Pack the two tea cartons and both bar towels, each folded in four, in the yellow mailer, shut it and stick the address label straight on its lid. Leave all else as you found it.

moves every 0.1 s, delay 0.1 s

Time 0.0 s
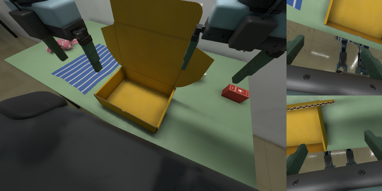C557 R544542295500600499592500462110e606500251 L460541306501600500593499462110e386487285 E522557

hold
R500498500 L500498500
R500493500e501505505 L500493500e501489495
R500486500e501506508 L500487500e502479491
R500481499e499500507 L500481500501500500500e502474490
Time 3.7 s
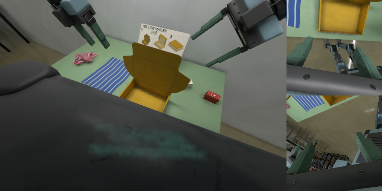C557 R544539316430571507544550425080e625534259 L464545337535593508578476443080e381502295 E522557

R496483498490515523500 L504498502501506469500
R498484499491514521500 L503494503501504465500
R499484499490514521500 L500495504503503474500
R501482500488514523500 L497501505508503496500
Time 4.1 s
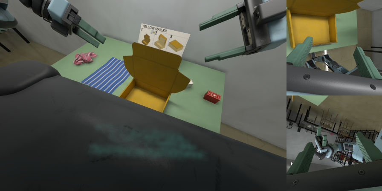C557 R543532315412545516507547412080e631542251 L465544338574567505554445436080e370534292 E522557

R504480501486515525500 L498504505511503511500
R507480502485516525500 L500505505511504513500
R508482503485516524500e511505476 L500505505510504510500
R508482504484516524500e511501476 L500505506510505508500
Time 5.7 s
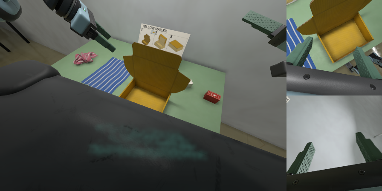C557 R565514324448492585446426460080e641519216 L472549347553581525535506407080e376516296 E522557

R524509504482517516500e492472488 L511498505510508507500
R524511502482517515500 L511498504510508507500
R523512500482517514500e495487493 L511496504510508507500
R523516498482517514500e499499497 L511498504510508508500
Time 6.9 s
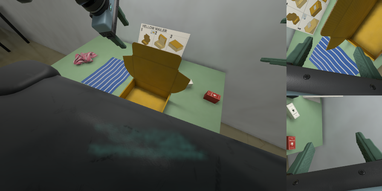C557 R594534316512555583506416555080e636506211 L486544352534580549488556418080e394492301 E522557

R516518478479519507500 L508493504512507513500
R513514480482516506500 L506494503510506511500
R506506488491509503500 L503496501506503505500
L500499500
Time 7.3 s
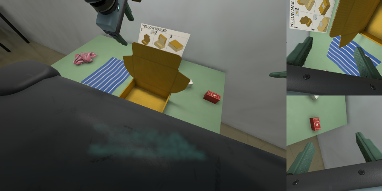C557 R600541307524576560529435570080e635503213 L489541353525577559471564429080e402485301 E522557

L499500500500500500500
hold
hold
hold
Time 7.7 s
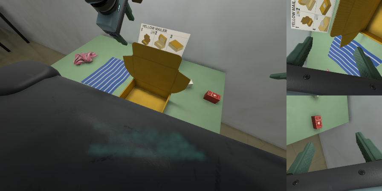C557 R600541307524577559530436570080e635503214 L489541353525576559471564429080e403484301 E522557

R501500501
L500500500
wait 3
L499499500
L496498501500499500500
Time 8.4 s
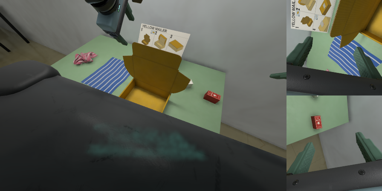C557 R600541307524576560530436570080e635503214 L489541353525576559471564429080e403484301 E522557

L493496503501498500500
L490495504501498500500
L487494505501497499500e491501493
L484492506502496499500e490500490
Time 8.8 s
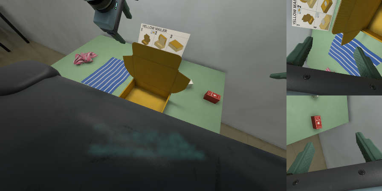C557 R600541307524576560530436570080e635503214 L487539354524576560472565429080e401485300 E522557

L482491506502495499500e489501489
L479492506502495499500e486504489
L477489506502495498500e484505488
L475488506502494498500e483505487
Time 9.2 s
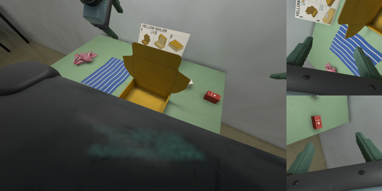C557 R600541307524577560530436571080e635503214 L480536356522574563477567429080e395486295 E522557

L473490506502494498500e483507486
L471492506501494497500e481511486
L471491504501493496500e480512485
L470491503501493496500e481513485
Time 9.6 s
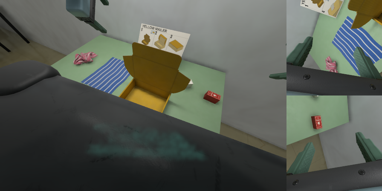C557 R600541307524577559530436571080e635503214 L469532359519572567485570430080e387490290 E522557

L470494502501494496500e481516486
L471495501501495496500e481518487
L473496501500495495500e482520488
L474499500499495495500e483522490
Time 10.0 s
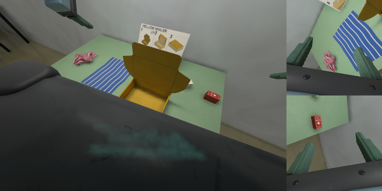C557 R600541307524576560530436570080e635503214 L454528360517569570498571430080e378497283 E522557

L477503500499496495500e484524492
L480503499499496494500e484526493
L483507499498497493500e487528497
L487509500498498493500e489529500
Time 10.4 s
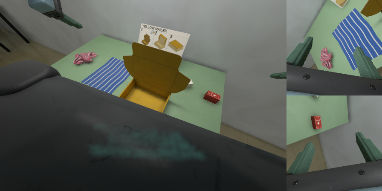C557 R600541307524576560530435570080e635503214 L444529360519569570508570429080e371508280 E522557

L492511501497499494500e491528503
L496514501496500494500e494529507
L501515501496500494500e496530510
L506515501497501494500e500528513
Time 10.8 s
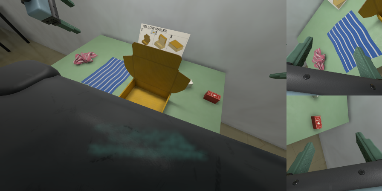C557 R600541307524577560530436571080e635503214 L440534360525570567516565426080e367521281 E522557

L511516501496502495500e503526517
L516514501496503496500e505524520
L520514502496504497500e508523522
L523512501497505498500e509519524
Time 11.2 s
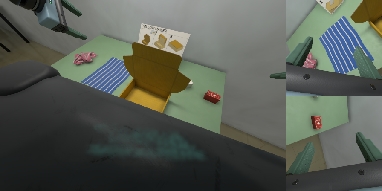C557 R600541307524576560530436570080e635503214 L445540361533571562519559422080e368532288 E522557

L526511500497506499500e511516524
L528506499498506500500e513509524
L529506498498506501500e515507525
L529503497500506502500e517502524
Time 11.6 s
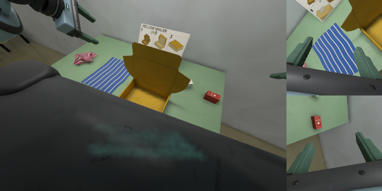C557 R600541307524576560530436570080e635503214 L454545361539573557514556418080e373539298 E522557

L529503496500507503500e516499522
L528500495501507504500e518495522
L526500495501506505500e518493521
L525498495502506506500e518490519
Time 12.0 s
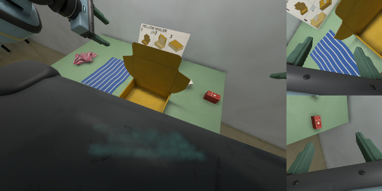C557 R600541307525576560530436570080e635503214 L469546359541575552502556417080e380539308 E522557

L523497495503505506500e518488517
L520497495503505506500e516486514
L518499495503504507500e516486513
L516496495503504507500e514485511
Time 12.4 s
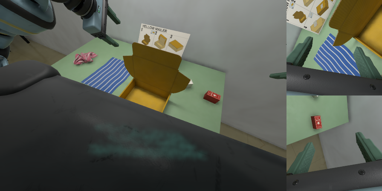C557 R600541307524577559530436571080e635503214 L479545357538577552490559420080e388534316 E522557

L514496495503503506500e514484509
L511498497503502506500e513486508
L510496497504502506500e512485506
L508496497504502506500e510485504
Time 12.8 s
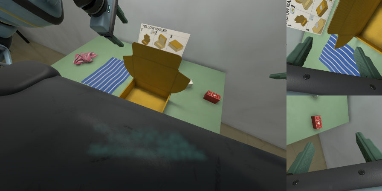C557 R600541307524577560530436570080e635503214 L485543355532578554480561423080e394527320 E522557

L506496498503502505500e509487503
L505498499503501504500e508491503
L504498499503501504500e507491502
L503497499502501503500e506492501
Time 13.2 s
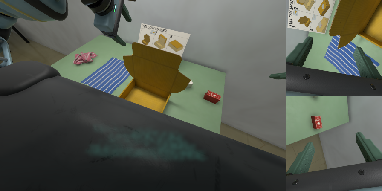C557 R600541307524577559530436571080e635503214 L488542354528577557474563427080e398522322 E522557

L502498499501500502500
L501499499501500501500
L501500500501500501500
hold
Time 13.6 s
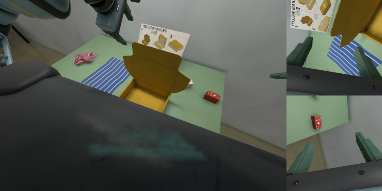C557 R600541307524576560530436570080e635503214 L489541353525577559471564429080e400520322 E522557

hold
hold
E488492
E463475
E435456
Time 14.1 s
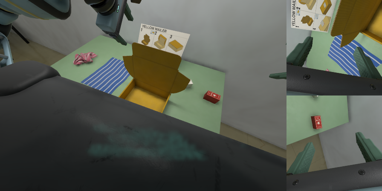C557 R599541308524576560529436571080e635503215 L488541353524576560471565429080e400519322 E522557

E419446
E426450
E451467
hold
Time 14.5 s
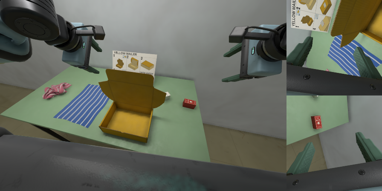C545 R573545329506576564507436576080e634507251 L454545341506576564493565424080e379523285 E505545

hold
hold
hold
hold
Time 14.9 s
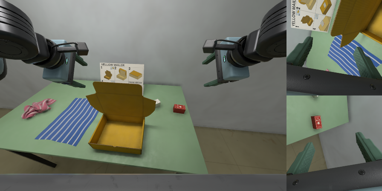C542 R565546334500576564501436576080e632508261 L445546335501576564499564424080e374524273 E500542

hold
B501501501
B504505505
B509513513
B515522521
B519527527
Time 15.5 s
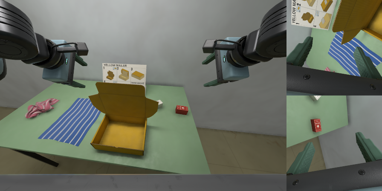C542 R565546334500576565501435576080e631508262 L445546335500576565499565424080e373524274 E500542

B520529528
B519528527
B516523522
B511515515
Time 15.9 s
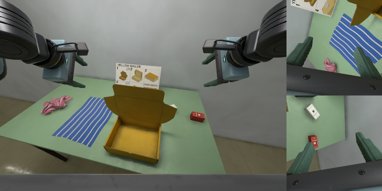C542 R565546334500577564501436577080e634508258 L445546335501576564499564424080e377524273 E500542

B504507507
hold
hold
hold
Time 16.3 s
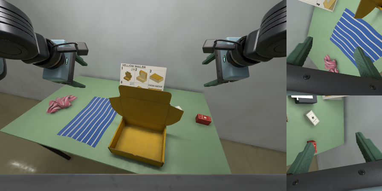C542 R565546334500577564501436577080e632508261 L445546335501576564499564424080e374524273 E500542

L499501501
hold
hold
hold
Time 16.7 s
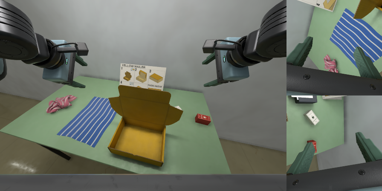C542 R565546334500577564501436577080e633508261 L445546335501576564499564424080e375524273 E500542

R503523511494497500505
R505547523489494500500
R506557529486493501500e497519521
R507555528487493501500e495516520
